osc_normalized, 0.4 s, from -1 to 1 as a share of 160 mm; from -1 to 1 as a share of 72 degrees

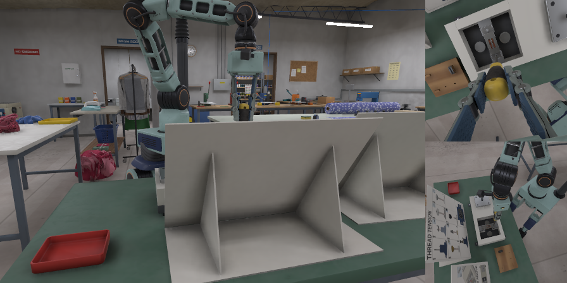R 449 -36 244, 1 -1 -100, -56 -83 1, 31. Base. Camera 960 -654 318, -71 68 -20, 69 72 0

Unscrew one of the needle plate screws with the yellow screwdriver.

[-0.002, -0.005, 0.001, 0.000, 0.008, 0.712, 1.00, 0.000, 0.000, 0.000]
